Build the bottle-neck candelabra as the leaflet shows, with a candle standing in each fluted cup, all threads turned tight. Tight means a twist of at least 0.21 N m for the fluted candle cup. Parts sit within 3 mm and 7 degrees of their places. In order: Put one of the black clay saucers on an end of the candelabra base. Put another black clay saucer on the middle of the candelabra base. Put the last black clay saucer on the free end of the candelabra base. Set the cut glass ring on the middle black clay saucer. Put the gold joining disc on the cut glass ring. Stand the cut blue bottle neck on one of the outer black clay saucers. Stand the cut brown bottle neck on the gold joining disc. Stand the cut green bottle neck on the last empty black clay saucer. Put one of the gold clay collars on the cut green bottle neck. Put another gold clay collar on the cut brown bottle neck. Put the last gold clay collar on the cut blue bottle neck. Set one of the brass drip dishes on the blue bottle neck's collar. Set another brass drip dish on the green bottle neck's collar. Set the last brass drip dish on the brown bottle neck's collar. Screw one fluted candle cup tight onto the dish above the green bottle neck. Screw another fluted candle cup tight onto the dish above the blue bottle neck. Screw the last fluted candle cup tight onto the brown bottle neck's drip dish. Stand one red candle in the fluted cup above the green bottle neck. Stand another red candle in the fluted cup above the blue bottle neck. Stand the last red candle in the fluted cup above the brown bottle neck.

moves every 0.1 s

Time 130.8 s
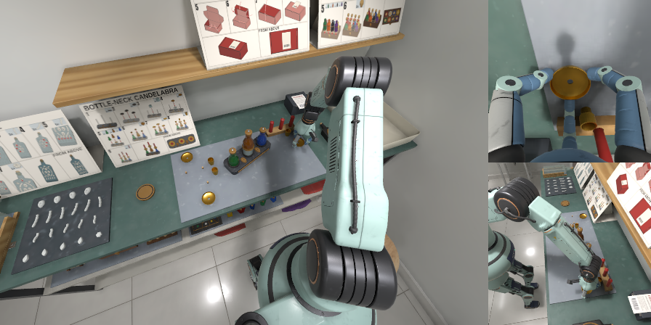C557 R568682402500600500402500520053t500466646i531518646m470517646e556558340 E480557

R499492500
R497484500500499500500
R492474499
R487465497500497500500
R480459496500493500500
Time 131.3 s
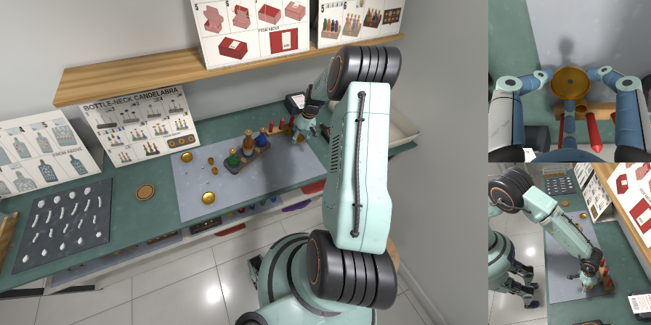C557 R565671401500600501402500518053t500466646i531518646m470517646e554550335 E480557

R475458497500491500500
R471461496499490500500
R466464496499490500500
R462469496500490500500
R459474496500490500500
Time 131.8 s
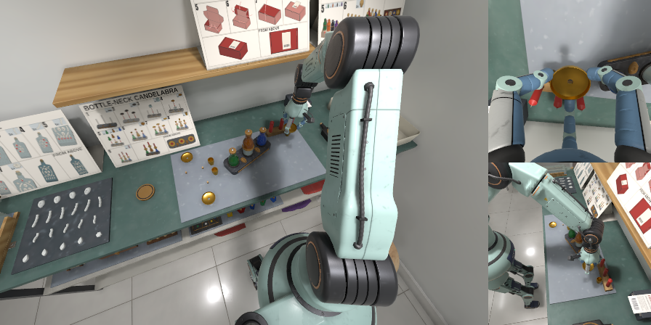C557 R548650399500600501400500499053t500466646i531518646m470517646e545537326 E480557

R455480496499490500500
R454485496499490500500
R454489496500491501500
R458493496500492501500
R467499497500494501500
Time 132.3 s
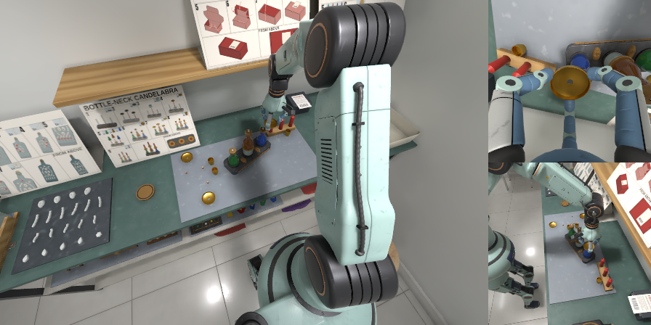C557 R523642396500600501402500482053t500466646i531518646m470517646e534533322 E480557

R478504499500496500500
R489507500
R497507500
R500503500500500501500m517491495
hold
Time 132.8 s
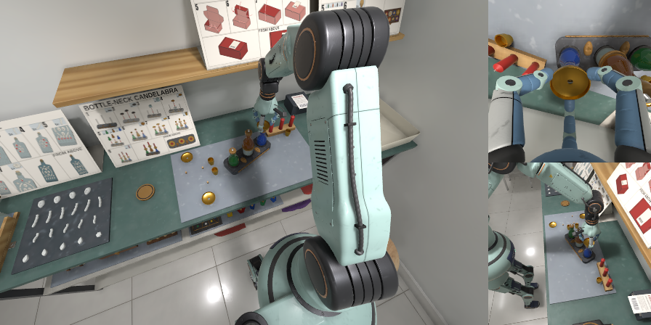C557 R517645396500600501402500478053t500466646i531518646m471517646e531534323 E480557

hold
hold
R500501500
R500502500
R501503499
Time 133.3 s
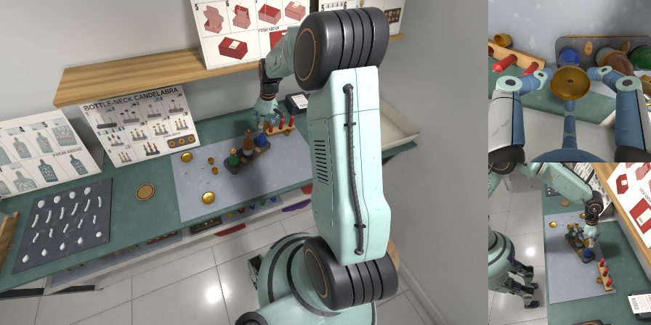C557 R517646396500600501402500478053t500466646i531518646m470517647e531534323 E480557

R501504500
R500504500
R500504500
R500504500
R500505500
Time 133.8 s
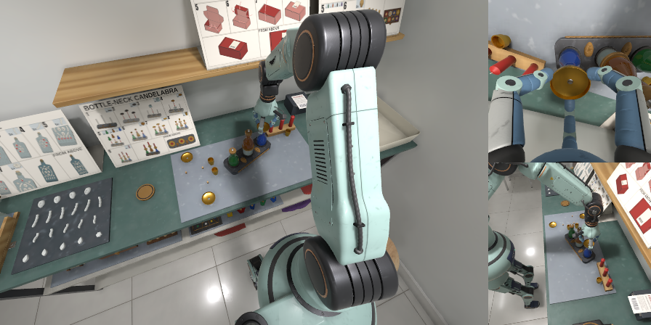C557 R517648396500600501402500478053t500466646i531518646m470517647e531535324 E480557

R500505500
R500504500
R500503500
R500500500
hold
hold
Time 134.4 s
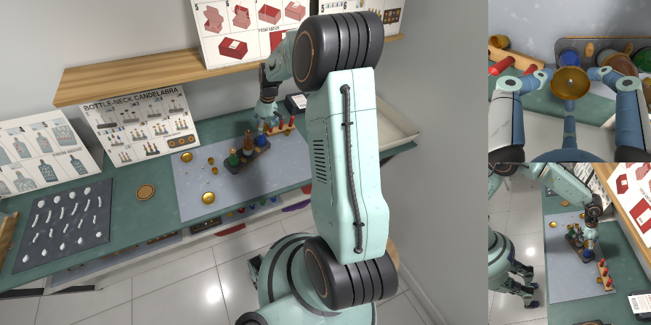C557 R517649396500600501402500478055t500465646i531518646m470518647e531536324 E480557

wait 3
Rt500508498i489493497m511494497
Rt500502499i497498499m503499499
Rt500498500i501501500m499501500
Rt500497500i503502500m497502500
Rt500493500i505503500m494503500
Rt500493500i506503500m494503500
Rt500496500i503502500m496502500
Ri501500500
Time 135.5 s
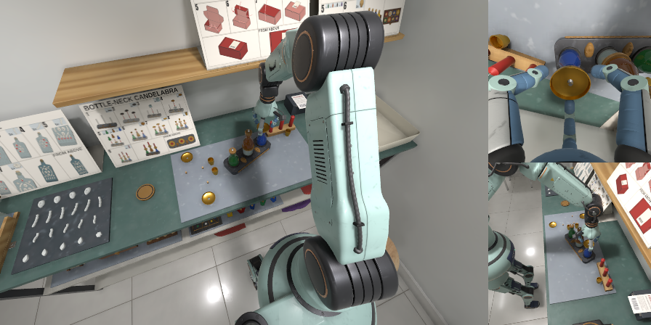C557 R517649396500600501402500478068t500458646i537521646m464521647e531536324 E480557

R500498500t500498500i501500500m498501500
R499492500m499501500
R497484500
R490476501
R481471502
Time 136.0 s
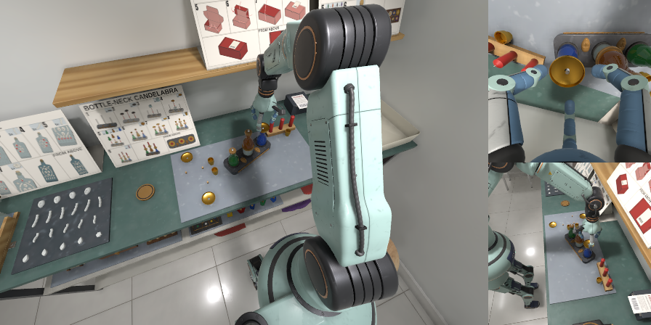C557 R514640396500600501402500478071t500456646i538521646m463522647e531533322 E480557

R468473503
R458480503
R450489501
R448499497
R449508492
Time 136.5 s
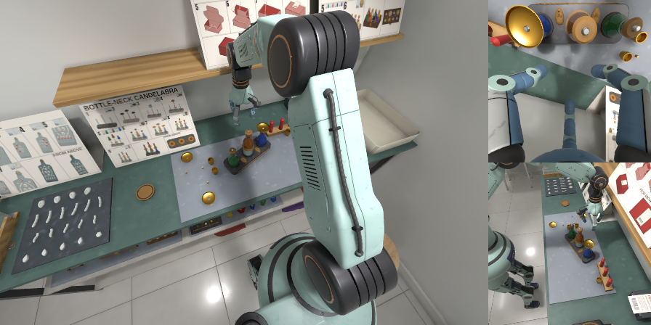C557 R489634396500600501402500478071t500456646i538521646m463522647e521535320 E480557

R451515489
R453522485
R455525483
R456526483499499500500
R456526484
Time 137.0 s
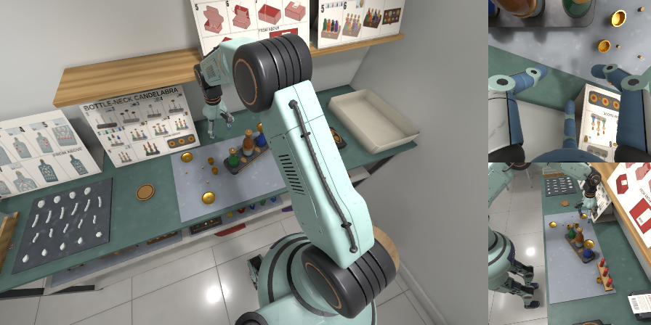C557 R464646387501600500403501478071t500456646i538521646m463522647e508542321 E480557

R455527484500500501500
R455526485
R454525487
R454526488
R454527489
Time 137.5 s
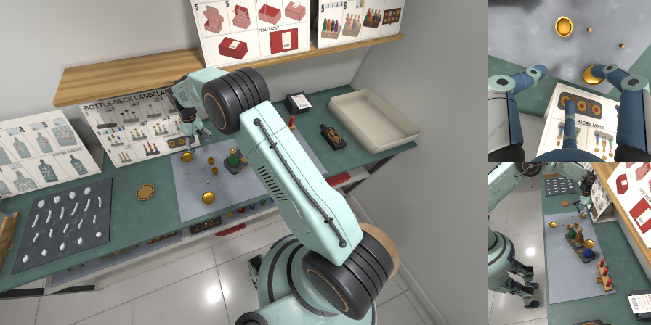C557 R439661378500600500402500478071t500456646i538521646m463522647e493556321 E480557

R457529489
R463531491
R471529494
R484523497
R494516499
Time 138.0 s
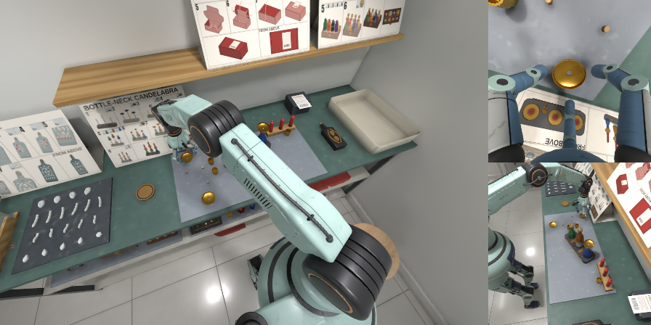C557 R424675374500600500402500478071t500456646i538521646m463522647e482574320 E480557

hold
R500501500
R501500500500500500500
hold
hold
R500505501
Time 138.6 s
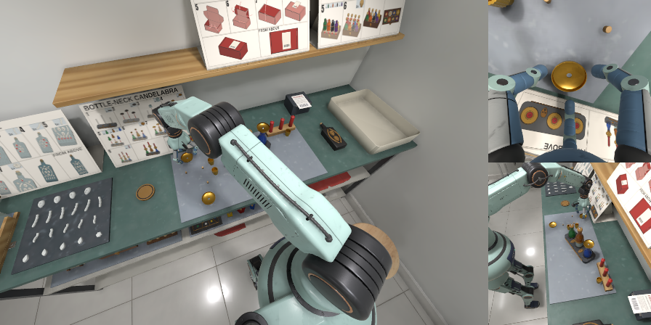C557 R424677374500600500402500478071t500456646i538521646m463522647e481575321 E480557

R500510502t500505500i496498500m504497500
R500513502
R500512501t500505500i496498500m504497500
R500507500t500505500i496498500m505497500
Rt500505500i496498500m505497500
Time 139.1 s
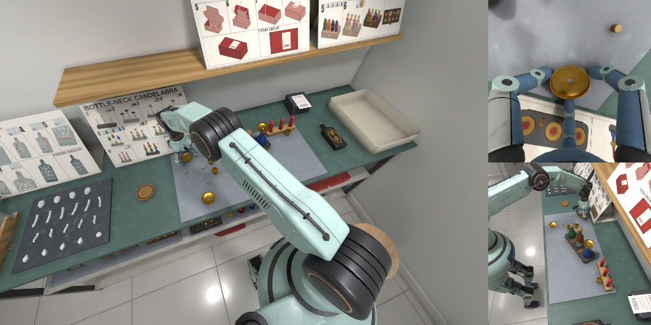C557 R424682375500600500402500478059t500463647i533519646m468518647e481580321 E480557

Rt500505500i496498500m505497500
Rt500502499m503498499
Rt500507498i491495498m510495497
Rt500512496i484491495m516491494
Rt500514496i482490493m517490493
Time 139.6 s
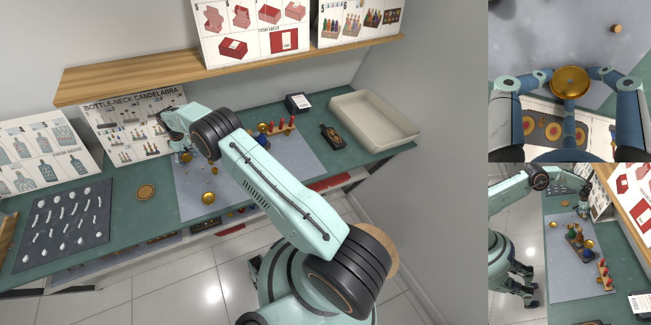C557 R424682375500600500402500478055t500465646i532518647m470517646e481579321 E480557

Ri483490494m517491494
hold
hold
R501494500
R504486499
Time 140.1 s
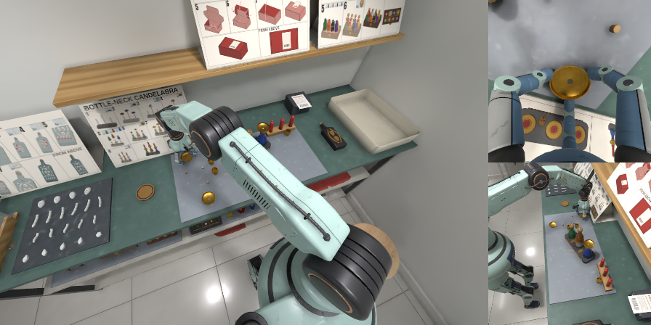C557 R424680375500600500402500478054t500465646i532518646m470517646e481579321 E480557

R512475497
R521467496
R528461495
R531459495
R534459496499501500500
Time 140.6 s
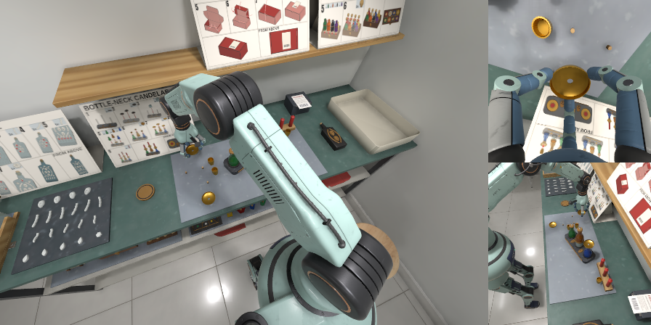C557 R437661373499600500402499478054t500465646i532518646m470517646e489557318 E480557

R538462496
R541468494
R545473493
R549479491
R549484489
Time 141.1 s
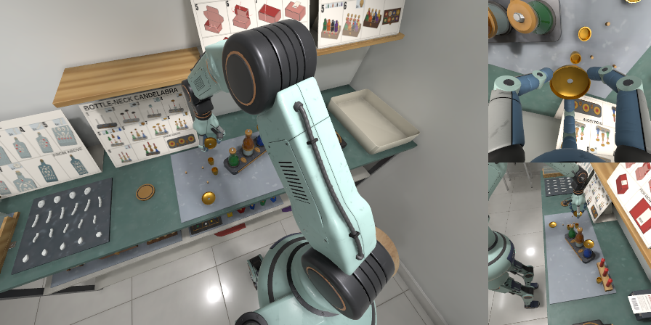C557 R462646370499600500402499479054t500465646i532518646m470517646e505535313 E480557

R550488487500500499500
R548492487
R540497490
R529501493
R516505496i484489494m517493495
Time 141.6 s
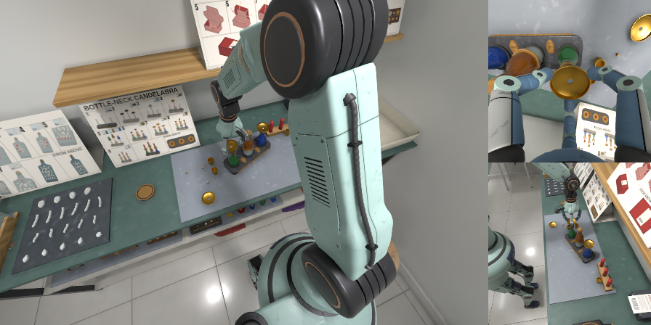C557 R483644365499600500402499479054t500465646i532518646m470517646e517524307 E480557

R506507498
hold
hold
hold
hold
R499501501
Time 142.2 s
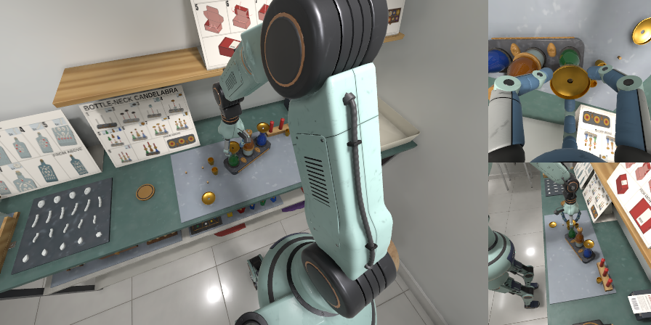C557 R483645364500600500402500479054t500465646i533517646m471517646e518525307 E480557

R499502502i482491494m515492495
R499503502
R499504501
R500504500
R500504500
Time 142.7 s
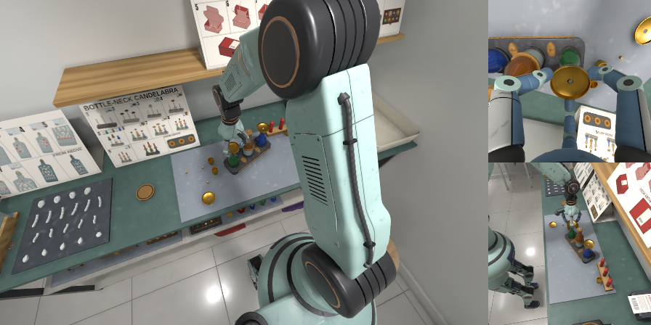C557 R483647365500600500402500479054t500465646i532518646m471517646e517526308 E480557

R500504501
R500504500
R500504500
R500504500
R500500500
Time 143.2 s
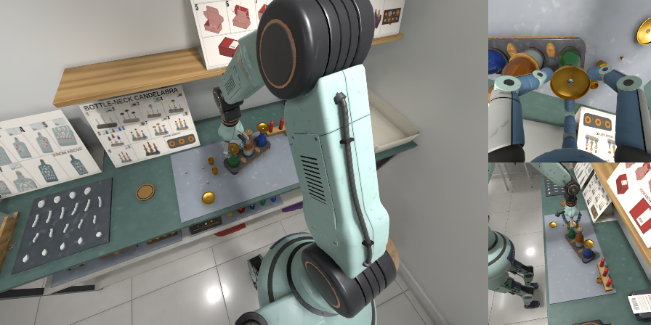C557 R483649365500600500402500479054t500465646i532518646m471517646e516527309 E480557

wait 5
Rt500510497i485491495m514493495
Rt500504499i494496499m506497499
Rt500499500i501500500m499500500
Rt500497500i502501500m498501500
Rt500496500i504502500m496502500
Rt500495500i504503500m494504500
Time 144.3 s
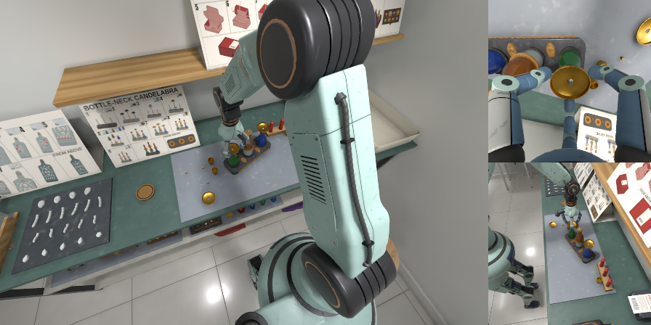C557 R483649365500600500402500479060t500462646i534519646m468518647e517527309 E480557

Ri503502500m495503500
Ri501501500m497502500
Rt500497500i501501500m498501500
R499496499
R498491497
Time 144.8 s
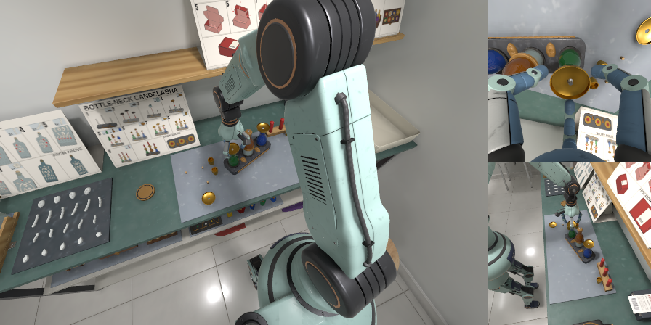C557 R483648365500600500402500479070t500457646i537521646m463521647e517526308 E480557

R493486488
R487485477
R480489467
R476497460
R474507458
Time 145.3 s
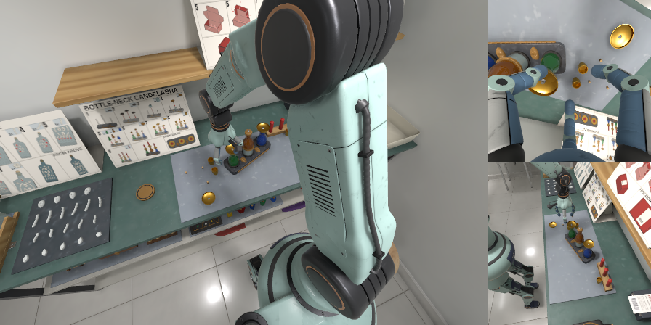C557 R475642351500600500402500479070t500456646i537522646m463521647e515521299 E480557

R475517458
R476526461
R478532465
R480536468
R482539470
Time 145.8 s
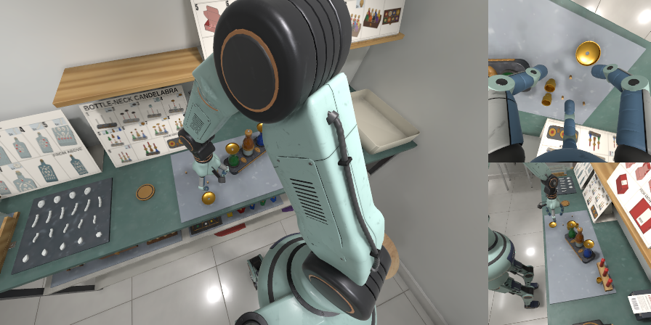C557 R462657330500600500402500479070t500456646i537522646m463521647e504524297 E480557

R485540476
R489540483
R494532491
R498521497
R500510499
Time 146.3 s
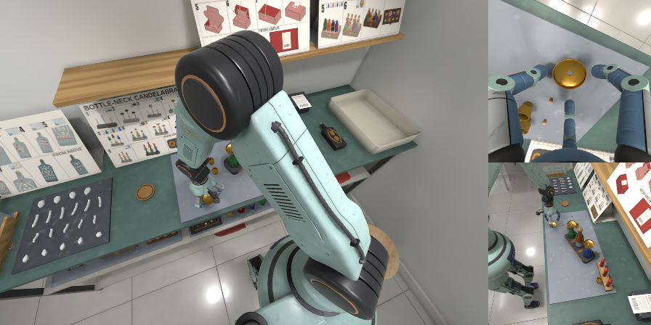C557 R457675322500600500402500479070t500456646i537522646m463521647e493535300 E480557

hold
R500500500500499500500
hold
hold
R500504500
